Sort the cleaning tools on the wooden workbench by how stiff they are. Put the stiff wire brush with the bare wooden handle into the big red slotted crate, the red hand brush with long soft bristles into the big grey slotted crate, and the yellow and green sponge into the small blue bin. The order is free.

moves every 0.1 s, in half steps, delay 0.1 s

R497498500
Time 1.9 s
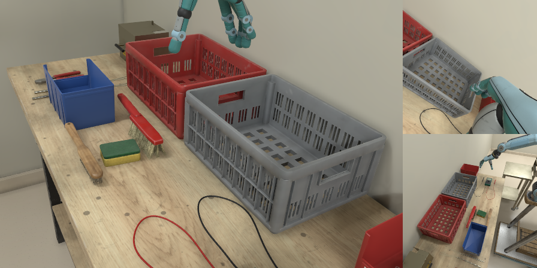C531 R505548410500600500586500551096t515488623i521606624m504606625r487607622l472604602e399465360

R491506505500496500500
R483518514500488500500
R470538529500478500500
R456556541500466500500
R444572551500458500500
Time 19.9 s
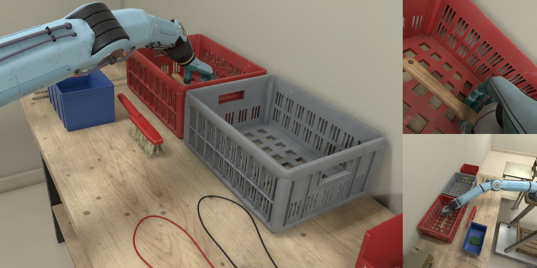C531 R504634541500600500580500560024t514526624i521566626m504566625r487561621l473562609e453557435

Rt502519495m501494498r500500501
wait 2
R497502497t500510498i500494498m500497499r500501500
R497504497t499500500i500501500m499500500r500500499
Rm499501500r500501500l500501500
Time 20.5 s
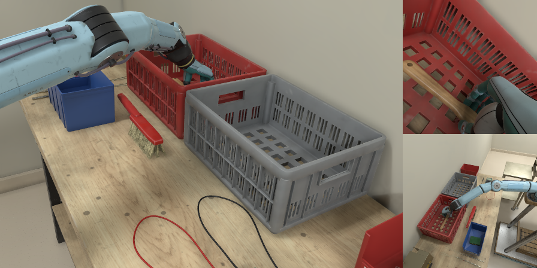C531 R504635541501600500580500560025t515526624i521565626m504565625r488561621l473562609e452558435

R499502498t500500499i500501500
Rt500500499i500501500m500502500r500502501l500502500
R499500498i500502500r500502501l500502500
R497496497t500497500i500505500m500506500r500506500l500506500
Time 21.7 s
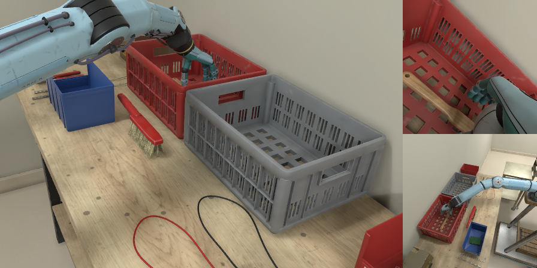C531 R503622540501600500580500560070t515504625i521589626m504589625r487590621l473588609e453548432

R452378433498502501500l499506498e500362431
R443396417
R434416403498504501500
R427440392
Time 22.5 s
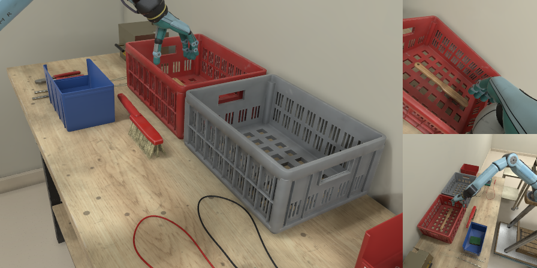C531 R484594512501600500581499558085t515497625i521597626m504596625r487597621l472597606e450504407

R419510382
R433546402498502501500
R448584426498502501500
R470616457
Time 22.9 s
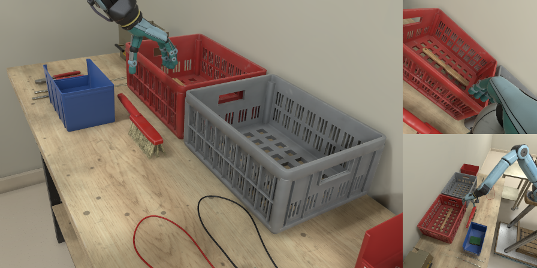C531 R471595493500600501582499557085t515497625i521597626m504596625r487597621l472597606e442490396

R483624478
R493608492
R495582497
R497546500
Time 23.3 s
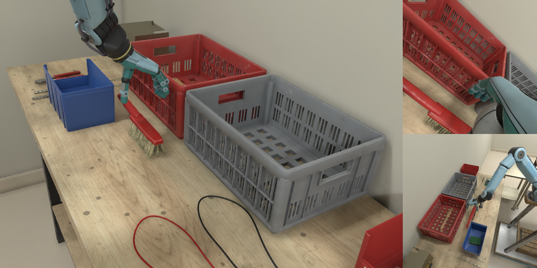C531 R467614488500600500583500556085t515497625i521597626m504596625r487597621l472597606e445496401

hold
R499504498
hold
hold
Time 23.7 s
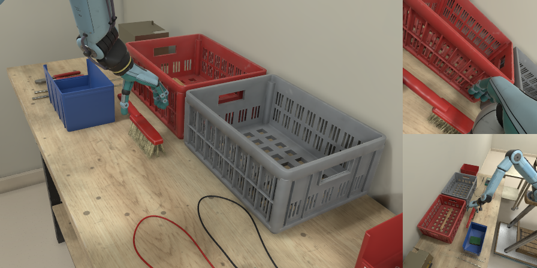C531 R467620488500600500583500556085t515497625i521597626m504596625r487597621l472597606e447499404

hold
R499526498t500502500i500498500m500497500r500496500l500499500
R499552498t500506500i500494500m500493500r500492500l500496502
R499568498t500509500i500491500m500490500r500490500l500494503
R497562500t500510500i500490500m500489500r500489500l500491503
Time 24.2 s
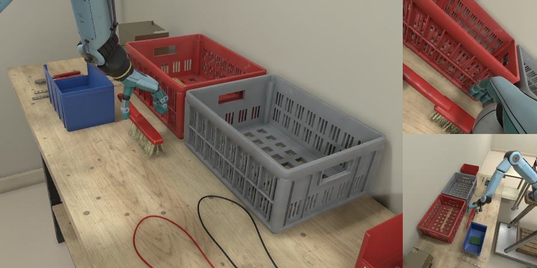C531 R467625488500600500583501556076t515501625i521593626m504592625r487591621l472595607e448502405

R497540500t500510500i500490500m500489500r500489500l500491502
Rt500510500i500489500m500489500r500489500l500491500
Rt500509500i500489500m500489500r500489500l500491500
Rt500509500i500489500m500489500r500489500l500490500
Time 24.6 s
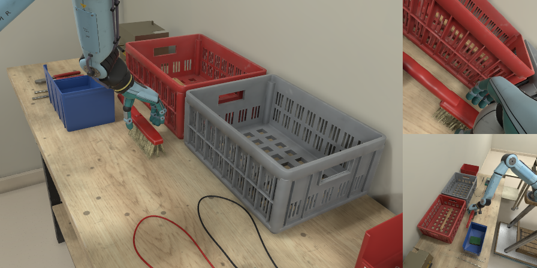C531 R467632488500600500583500556051t515513625i521579626m504578625r487578621l473582609e451507409

R499498498t500509500i500489500m500489500r500489500l500490500
Rt500510500i500489500r500493500l500489500
Rt500511500i500493500m500501500r500495500l500490500
R499496498t500505499i499497499m500499499r500496500l500495500
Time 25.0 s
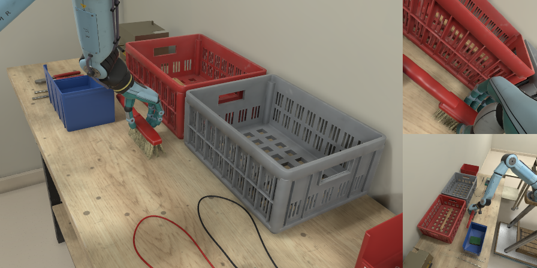C531 R467632488500600500583500556033t515520625i522568626m504567626r487566622l472570609e451507409

R499490498t501513496i499493497m500496498r500498500l500496500
R499478498t502520494i499488496m500493498r500496499
R499456498t501523493
R499434498t501523494i500487496m500493498r501496499l500499500
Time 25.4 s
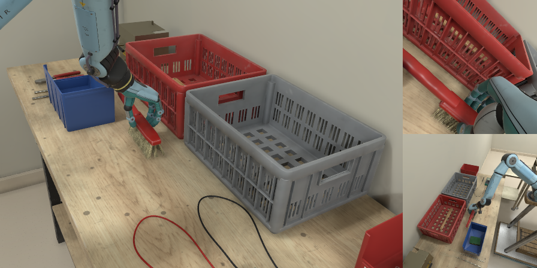C531 R467631488500600500583501556031t516522624i521568626m504567625r487565622l472564609e451507408

R499422498i500486496l500499500
R499424498
R499446498
R499470498
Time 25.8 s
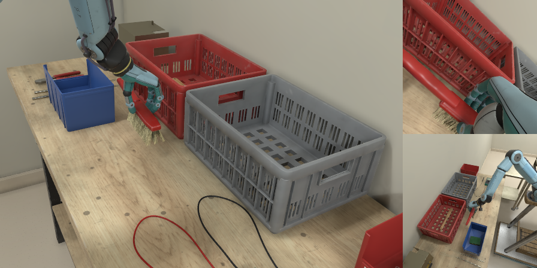C531 R467619488500600500583500556031t516522624i521568625m504567625r488565622l472563609e446499404

hold
hold
hold
R499476498
R499454498
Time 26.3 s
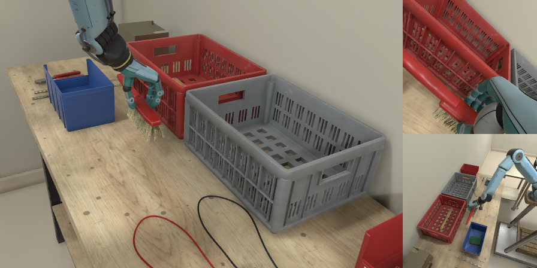C531 R467617488500600500583500556031t516522624i521568625m504567625r488565622l472563609e445497403

R499418498e477460464
R503394497
R516376491t499522494
R532374485
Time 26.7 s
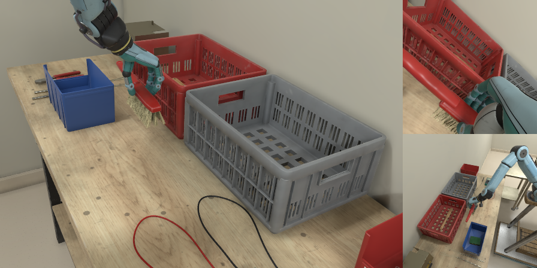C531 R467605488500600500583500556031t516522624i521568625m504567625r488565622l472563609e442492398

R557384474
R580402467
R601428457500498500500
R615450453
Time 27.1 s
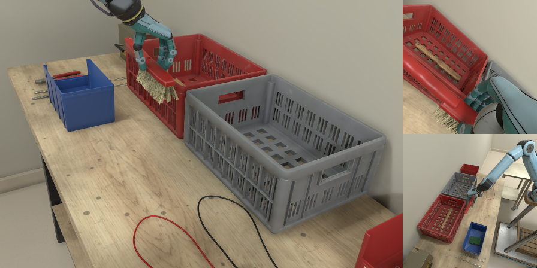C531 R477587484500600500583500556031t515522624i521568625m504567625r488565622l472563609e438484388

R623472449
R627484448
R627492448
R627496448500498500500i499487497r500495498
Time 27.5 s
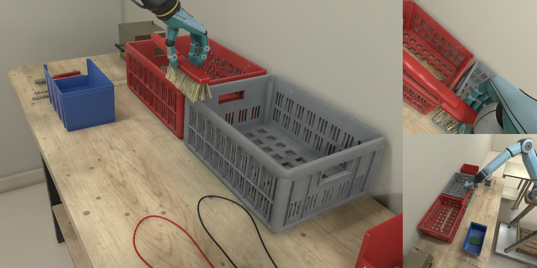C531 R497582476500600500582500557031t515522624i521568625m504567625r488565622l472563609e445486379

R627496448
R627498448
R627496448502498499500
R626496446
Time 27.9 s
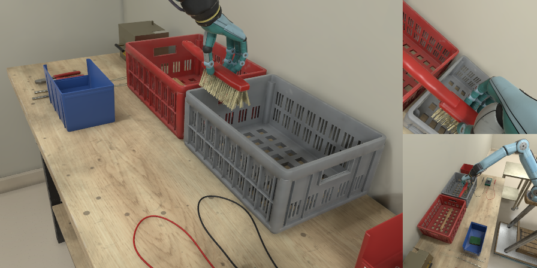C531 R519582467499600500581501558031t515521624i521568626m504567625r487565622l472563609e455492372

R626496446
R624500447
R621514450500498500500
R614534454e558574484
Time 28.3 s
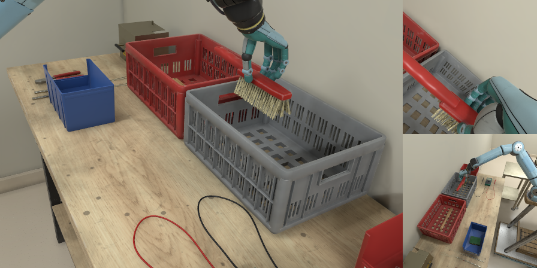C531 R540582458500600500581500559031t515521624i521568626m504567625r487565622l472563609e466502365

R590566464
R564596473
R537620484
R521630490500500497500
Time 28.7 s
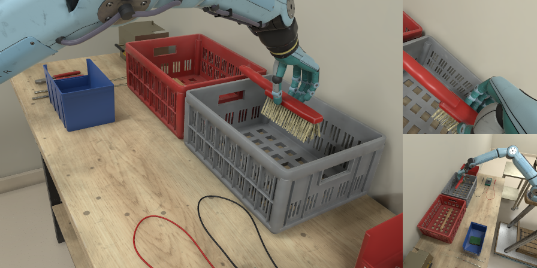C531 R555594452499600500581501559031t515521624i521568626m504567625r487565622l472563609e475514363

R510632494
R506628495e522552526
R503614497e519548528
R499596498e514540525
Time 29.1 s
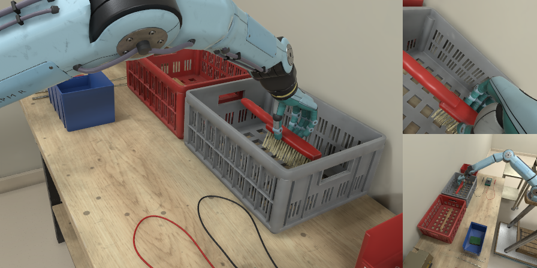C531 R557616451500600500580500559031t515521624i521568626m504567625r487565622l472563609e480524365

R497568500e510530521
R497544500e506520513
R497522500e502510506
Re501504504
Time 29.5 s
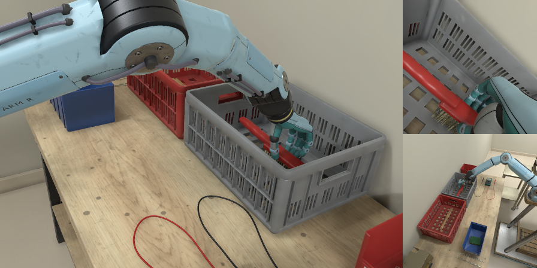C531 R558628451500600500581500559031t515521624i521568626m504567625r487565622l472563609e482530368

R497500500
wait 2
R497500500t499511498i500493499m500497500r500498499
Rt499500500i500499500m500499500r500499500
Rt500499500i500501500m500501500r500501500l500501500
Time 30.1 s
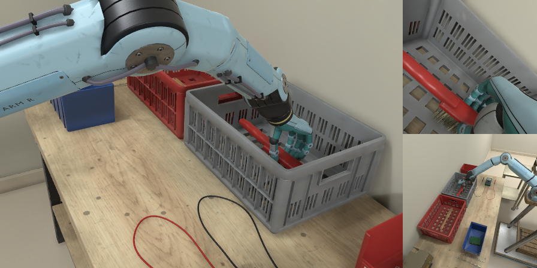C531 R558629451500600500581500559031t515521624i521568626m504567626r487565622l472563609e483531369

hold
Rt500500499i500501500m500502500r500502500l500502500
R497496500i500501500l500502500
Rt500496500i500505500m500505500r500505500l500506500
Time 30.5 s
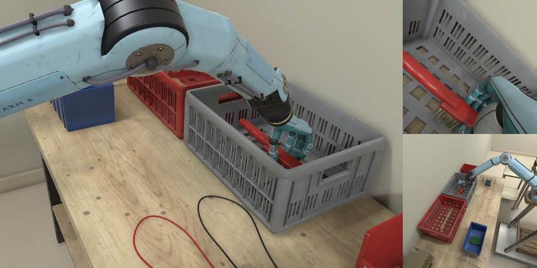C531 R558630451500600500581500559035t515519624i521570626m504568625r487567622l472565609e483531369

R497490500t500493500i500511499m500509500r500511500l500511500
R497482500t500491500i500512499m500512500r500512500l500513500
R499470498t500491500i500511499m500512500r500513500l500516500
R499446498t500490500i500509500m500511500r500513500l501515499
